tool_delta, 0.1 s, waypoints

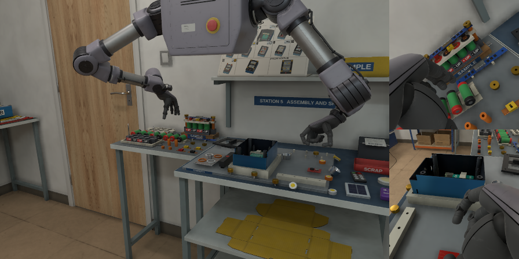R 454 343 1078, -27 83 -49, -81 8 58, 26, tips 15 18 108, 23 74 109, 5 44 74, -11 40 66, -27 38 60. L -129 273 1468, 0 100 0, -48 0 -88, 96, tips 15 12 123, 26 -105 124, 5 -106 125, -16 -106 122, -40 -102 103. Base. Camera 451, -1 23 97, 100 3 0

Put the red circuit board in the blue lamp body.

R485501531500500500499t500500500i499499501m500500500r500500500l500500500 L500500500t500500500 B500500500
